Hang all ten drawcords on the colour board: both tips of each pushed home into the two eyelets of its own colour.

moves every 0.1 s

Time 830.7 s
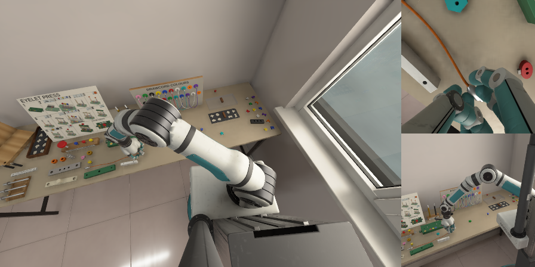C561 R402695324501600501597498525025t500528600i515495647m511513646r490513646l484495646e474568295

R497447498500493499500
R493443495501486498500
R489444492501479497500
R487445491502475496500
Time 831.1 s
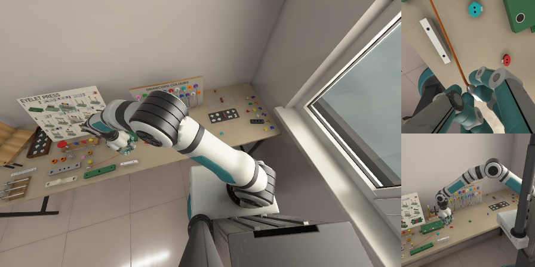C561 R398671322504600503588495548025t500528600i515495647m511513646r490513646l484495646e479558291

R487446490502473496500
R488447490502473497500
R489447491502473497500
R489447491503473497500
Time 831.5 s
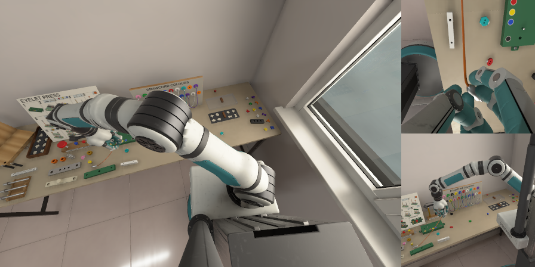C561 R392648318506599509561489579025t500528600i515495647m511513646r490513646l484495646e482554286

R489447491503473498500
R492446493504473498500
R498446497505475498500
R510447504507478499500
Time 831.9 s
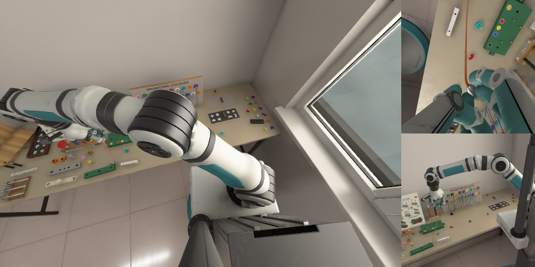C561 R390624316504598518525482595025t500528600i515495647m511513646r490513646l484495646e486549282

R523451513509482499500
R536458521510489500500
R544467526510495500500
R549473528510498501500
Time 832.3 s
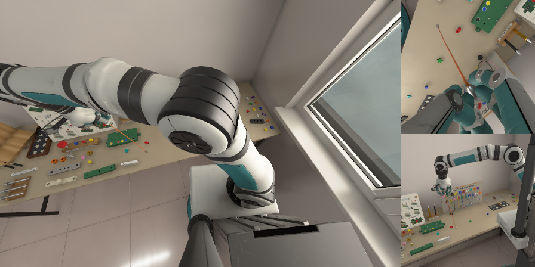C561 R405607326499595533511468594025t500528600i515495647m511513646r490513646l484495646e501537279

R549476529510498501500
R551480530508498501500
R553486531505497502500
R554494532501495502500
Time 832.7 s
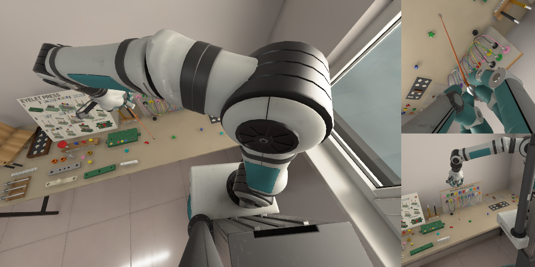C561 R427600341495591541508459591025t500528600i515495647m511513646r490513646l484495646e522528276

R554501533498493501500
R552510533494491501500
R551518532490489501500
R550521532488489500500
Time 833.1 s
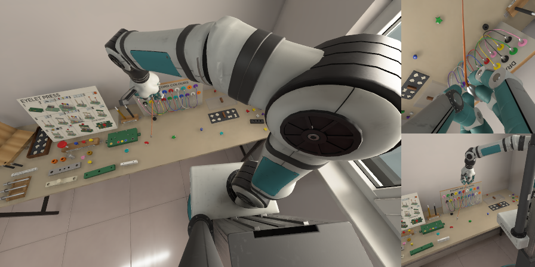C561 R449606355488595529495470595025t500528600i515495647m511513646r490513646l484495646e535525275

R549521533489490498500
R549519534490493497500
R550516534492495496500
R547511532494498495500
